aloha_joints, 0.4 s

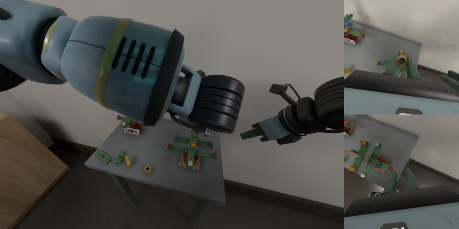R joints 149 69 -107 132 -94 68 43, 464 -254 1014, 46 20 -87, 39 -92 0, 26. L joints 152 1 -105 106 -107 74 102, 499 -85 1053, 70 -10 -71, -14 -99 0, 27. Torso joints 384. Base. Head 0 38. Camera 209 0 1299, 79 0 -62, 0 -100 0
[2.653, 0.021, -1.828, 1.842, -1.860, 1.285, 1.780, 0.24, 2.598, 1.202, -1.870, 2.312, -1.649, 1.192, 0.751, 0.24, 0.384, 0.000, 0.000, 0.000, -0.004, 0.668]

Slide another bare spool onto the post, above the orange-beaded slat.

[2.617, 0.010, -1.857, 1.856, -1.909, 1.277, 1.821, 0.00, 2.598, 1.201, -1.870, 2.311, -1.649, 1.192, 0.750, 0.24, 0.384, 0.000, 0.000, 0.000, -0.003, 0.668]
